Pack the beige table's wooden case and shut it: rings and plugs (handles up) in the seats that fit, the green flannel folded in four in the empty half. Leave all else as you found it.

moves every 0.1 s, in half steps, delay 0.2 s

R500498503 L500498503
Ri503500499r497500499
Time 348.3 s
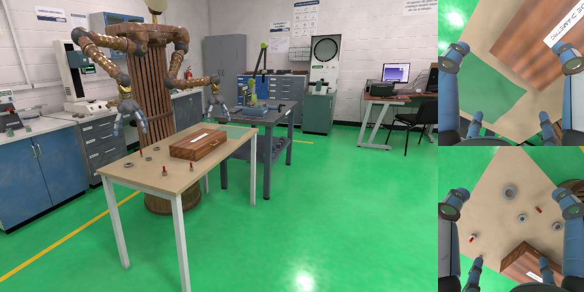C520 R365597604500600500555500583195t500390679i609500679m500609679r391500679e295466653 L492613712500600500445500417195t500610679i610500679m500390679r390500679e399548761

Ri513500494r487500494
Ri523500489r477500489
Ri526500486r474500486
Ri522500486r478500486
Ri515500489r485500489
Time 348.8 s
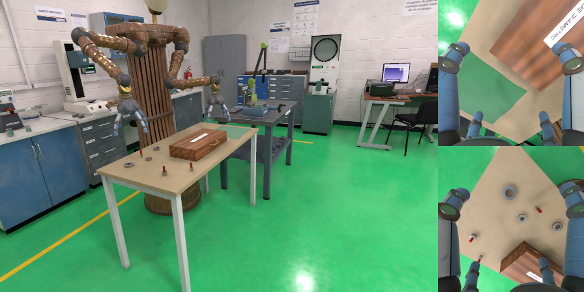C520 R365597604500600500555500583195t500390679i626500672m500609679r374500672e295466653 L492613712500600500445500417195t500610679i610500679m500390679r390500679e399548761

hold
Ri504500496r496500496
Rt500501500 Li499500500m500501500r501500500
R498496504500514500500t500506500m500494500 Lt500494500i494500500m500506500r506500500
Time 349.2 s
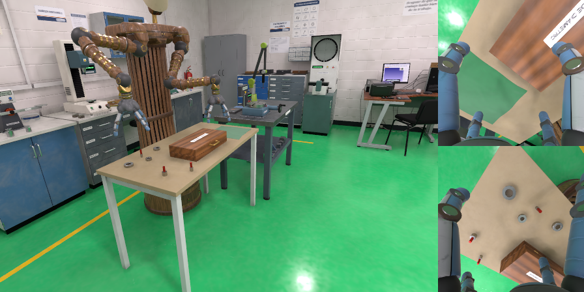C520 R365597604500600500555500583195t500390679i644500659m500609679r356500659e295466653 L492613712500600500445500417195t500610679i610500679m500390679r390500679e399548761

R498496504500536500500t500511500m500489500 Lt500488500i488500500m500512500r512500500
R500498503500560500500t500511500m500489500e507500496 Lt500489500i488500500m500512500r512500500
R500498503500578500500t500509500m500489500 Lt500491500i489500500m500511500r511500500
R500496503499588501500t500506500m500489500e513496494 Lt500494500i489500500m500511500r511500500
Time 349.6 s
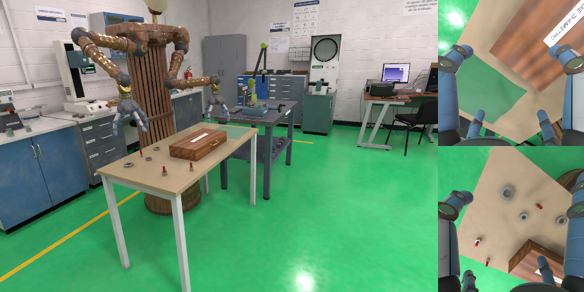C520 R365597604500600500571500571182t500399679i641500662m500601679r359500662e295466653 L492613712500600500445500417182t500601679i600500679m500400679r399500679e399548761

R500498503499592501500t500505500m500489500 Lt500495500i489500500m500511500r511500500
R500498503500590500500t500505500m500489500e513496494 Lt500494500i489500500m500511500r511500500
R498498504499590499500t500507500m500489500 Lt500493500i489500500m500511500r511500500
R498496504499590499500t500508500m500489500e512494495 Lt500492500i489500500m500511500r511500500
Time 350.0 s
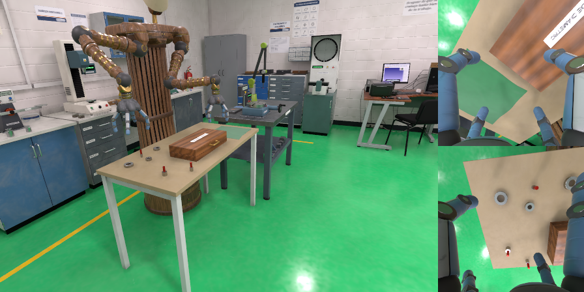C520 R365597604500600500600500509160t500408679i641500662m500588679r359500662e296464653 L492613712500600500445500417160t500592679i587500679m500413679r413500679e399548761

R498498504500590500500t500508500m500489500 Lt500492500i489500500m500511500r512500500
R500498503500590500500t500508500m500489500e513498494 Lt500491500i488500500m500512500r512500500
R500498503500578500500t500508500m500489500 Lt500491500i488500500m500512500r512500500
R500496503500558500500t500508500m500488500 Lt500491500i488500500m500512500r512500500
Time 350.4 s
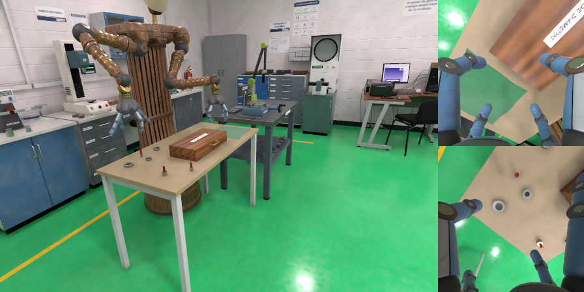C520 R365597604500600500582500442137t500417679i641500662m500575679r359500662e298461652 L492613712500600500445500417137t500582679i574500679m500426679r427500679e399548761

R500496503500534500500t500508500m500488500e494514500 Lt500491500i488500500m500512500r512500500
Rt500508500m500488500 Lt500490500i488500500m500512500r512500500
R498498504t500510500m500487500 Lt500488500i488500500m500512500r512500500
Rt500512500m500487500 Lt500488500i487500500m500513500r513500500
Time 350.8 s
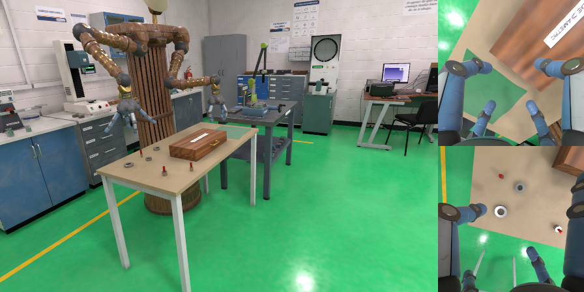C520 R365597604500600500554500416113t500427679i641500662m500561679r359500662e299460652 L492613712500600500445500417111t500571679i560500679m500440679r441500679e399548761

Rt500512500m500487500 Lt500488500i489500500m500511500r511500500
Rt500513500m500487500 Lt500487500i494500500m500506500r506500500
Rt500513500m500487500 L498498504t500487500i496500500m500504500r504500500
R500496506t500513499m500487499 L498496507t500498499i496500499m500504499r504500499
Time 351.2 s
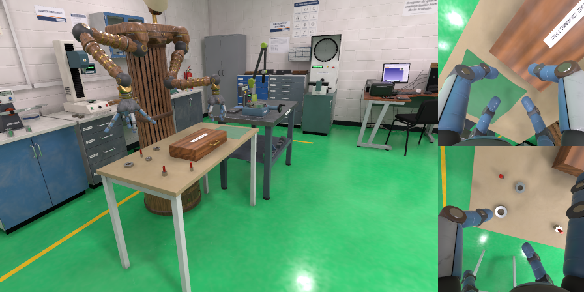C520 R365597604500600500554500416084t500442679i641500662m500546679r359500662e299461652 L492613712500600500445500417081t500556679i545500679m500455679r455500679e399548761

Rt500513499m500486499 Lt500493497i486500495m500514495r514500495
Rt500513500m500487500 Lt500496500i499500500m500501500r500500499
R498496504t500511500m500488500 Lt500493499i494500498m500506498r506500498
Rt500511500m500494500 Lt500488496i487500495m500513495r512500495
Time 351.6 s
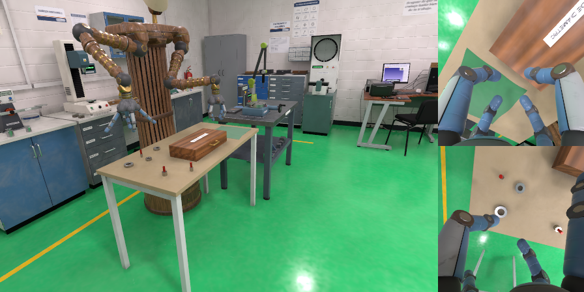C520 R365597605500600500554500416052t500458679i641500662m500530679r359500662e299460652 L492612713500600500445500417063t500546678i537500677m500463677r464500677e399548761

Rt500512500m500494499 Lt500501501i504500501m500496501r496500502
Rt500512500 Lt500503502i509500503m500491503r491500503
Rt500504500m500497499
Rt500507496i503500498m500486494r497500498 B499497500
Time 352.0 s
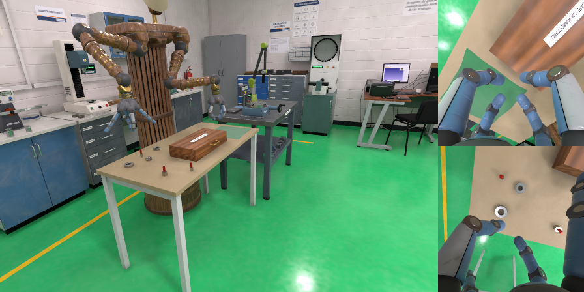C520 R365597605500600500554500416028t500473679i641500662m500521679r359500662e298460652 L492612713500600500445500417053t500539677i534500676m500466676r466500676e399548761

Rt500504500i505500496m500499500r495500496 B498493500
Rt500506498i503500497m500494497r497500497 B497488500
Rt500497502i503500497m500506503r497500497 B496485500
Rt500499500i502500498m500503501r498500498 B495481500
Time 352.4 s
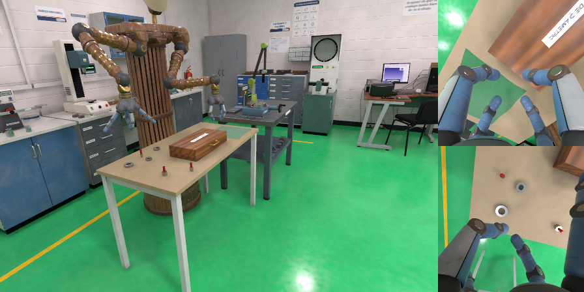C520 R364597604500600500555500416013t500481678i644500659m500513676r356500659e297460651 L490612712500600500445500417065t500543679i542500679m500458679r458500678e398548760

R500498503t500505498i501500499m500494497r499500499 B494477500
Rt500500501i503500497m500503501r496500497 B494474501
Rt500501500m500499500r497500497 B493471501
Rt500498502i505500496m500506503r496500496 B492468500
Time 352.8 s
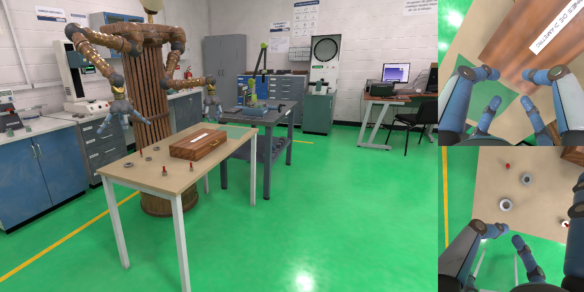C520 R356597597500600500554500416010t500483677i642500661m500513676r358500661e291460646 L483612705500600500445500417065t500543679i542500679m500458679r458500678e391548754

Rr498500498 B491465500
B490462501
B489459501
B489457500
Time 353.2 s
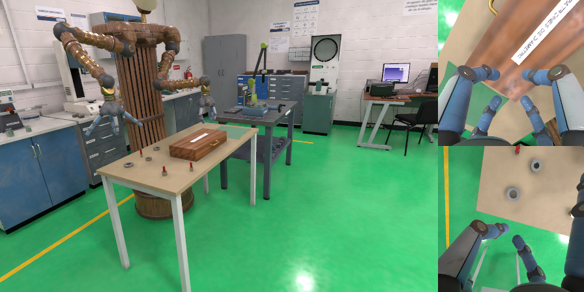C520 R346597587500600500555500416016t500481679i645500658m500518678r354500658e280460636 L472612695500600500445500417065t500543679i542500679m500458679r458500678e381548744

B489456500
B488454501
B488452501
B488451501
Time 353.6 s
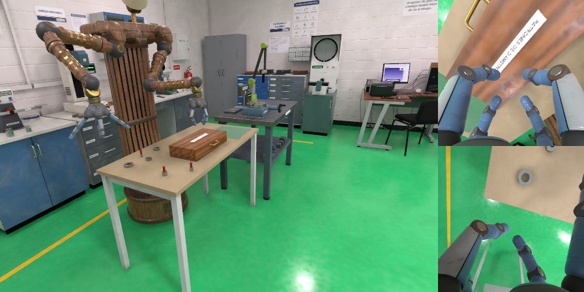C520 R331597573500600500555500416017t500481679i646500657m500518679r354500657e266460622 L457612682500600500445500417065t500543679i542500679m500458679r458500678e366548731

B488451500
B487450500
B487449501
B487450501
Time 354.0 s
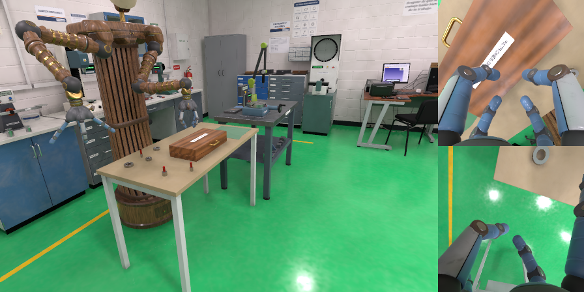C520 R314597558500600500555500416017t500481679i646500657m500518679r354500657e250460607 L441612667500600500445500416065t500543679i542500679m500458679r458500678e350548716

B487451500
L500500503 B487451500
B488452501
B489453501
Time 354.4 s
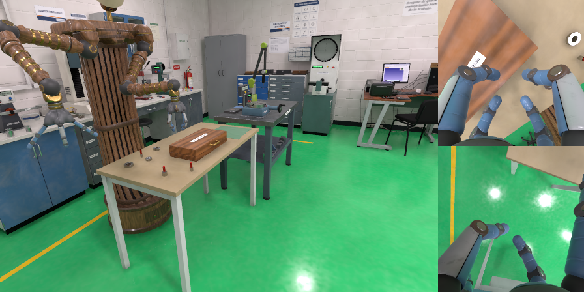C520 R298597543500600500555500417017t500481679i646500657m500518679r354500657e233460591 L423612651500600500445500416065t500543679i542500679m500458679r458500678e333548701

B489455501
B489457501
B489459500
B490462500
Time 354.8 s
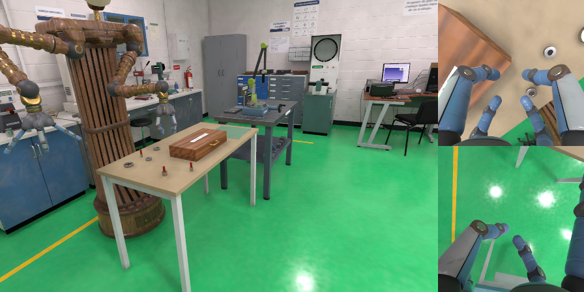C520 R283597528500600500555500417017t500481679i646500657m500518679r354500657e218460576 L408613637500600501445500416065t500543679i542500679m500458679r458500678e317548686

B491465501
B492467501
B492470500
B493474500
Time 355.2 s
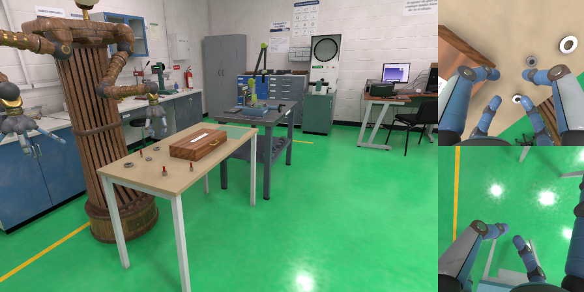C520 R270597516500600500555500417017t500481679i646500657m500518679r354500657e205460564 L395612626500600500446500416065t500543679i542500679m500458679r458500678e304548674

B494478500
B495481500
B496484500
B497488501
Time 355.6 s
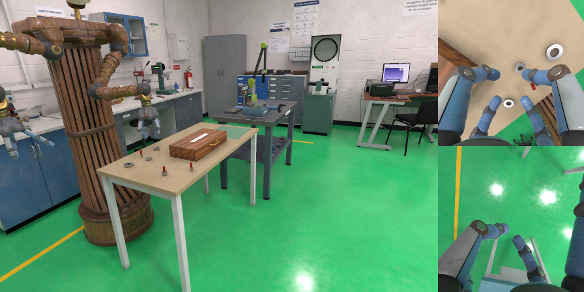C520 R262597509500600500555500417017t500481679i646500657m500518679r354500657e196460556 L387612618500600501446500416065t500543679i542500679m500458679r458500678e295548666

B498492500
hold
hold
hold
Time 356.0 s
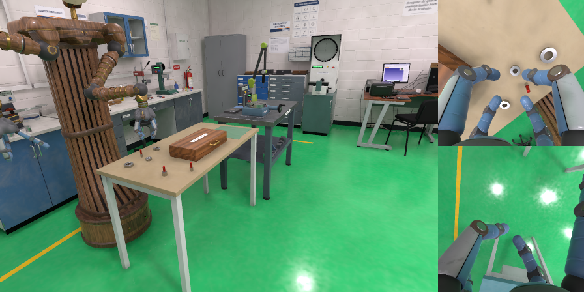C520 R258597505500600500556500417017t500481679i646500657m500518679r354500657e191460552 L383613614500600500446500416065t500543679i542500679m500458679r458500678e291548662

hold
hold
hold
hold
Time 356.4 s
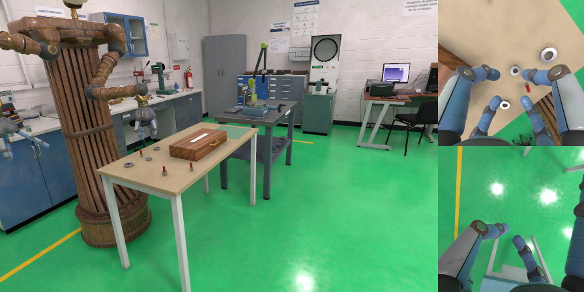C520 R258597506500600500556500417017t500481679i646500657m500518679r354500657e191460552 L384613615500600500446500416065t500543679i542500679m500458679r458500678e291548662

B500498502
B499494504
B498490507
B498486509
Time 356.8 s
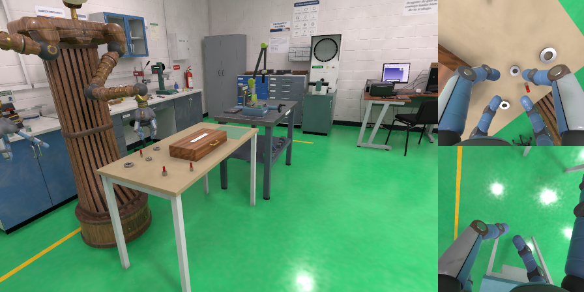C520 R259597505500600500556500417017t500481679i646500657m500518679r354500657e191460552 L384612615500600500446500416065t500543679i542500679m500458679r458500678e290548662

B498482512
B497478514
B497475517
B497472519
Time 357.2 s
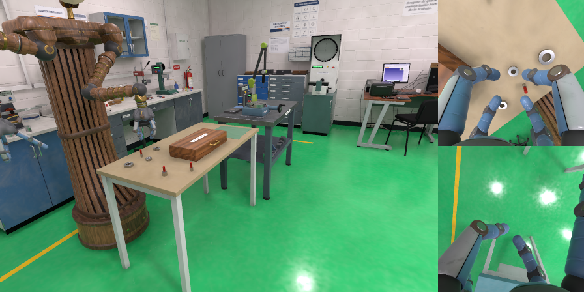C520 R261597500500600500558500419017t500481679i646500657m500518679r354500657e192461545 L382612614500600500449500414065t500543679i542500679m500458679r458500678e288548658

B496469521
B496466523
B496463525
B495460527
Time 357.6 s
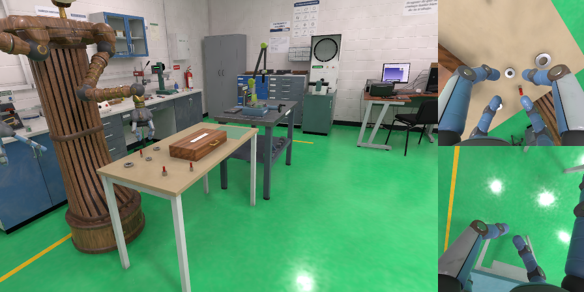C520 R265597490500600500563500423017t500481679i646500657m500518679r354500657e194460532 L380613611500600500454500411065t500543679i542500679m500458679r458500678e283548650

B495458529
B495456530
B495454531
B494452532
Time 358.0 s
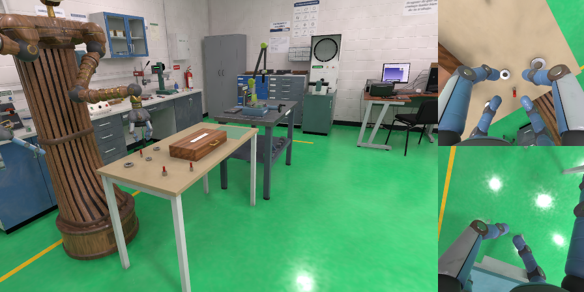C520 R273597477500600500570500428017t500481679i646500657m500518679r354500657e198460513 L376612608500600500462500408065t500543679i542500679m500458679r458500678e277548639

B494451533
B495450534
B495450534
B494450534
